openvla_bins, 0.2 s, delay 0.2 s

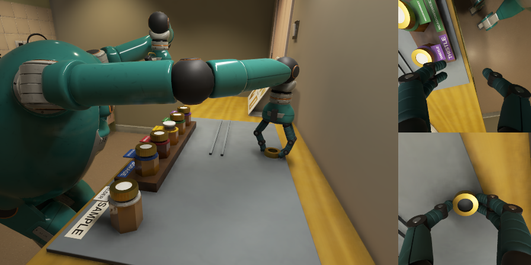R 224 51 729, -2 93 36, 83 22 -51, 40, tips 0 -29 145, 12 28 147, -12 29 147. L -144 -162 913, -2 93 37, -88 -19 44, 65, tips 0 42 145, 12 -40 146, -12 -40 146. Base. Camera 330, 2 -93 -36

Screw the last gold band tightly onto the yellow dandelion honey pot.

110 111 123 128 102 117 48 128 128 128 128 128 128 128 128 128 128 128 128 128 128 128 132 128 128 128 128 128 128 128 128 128 128 128 128
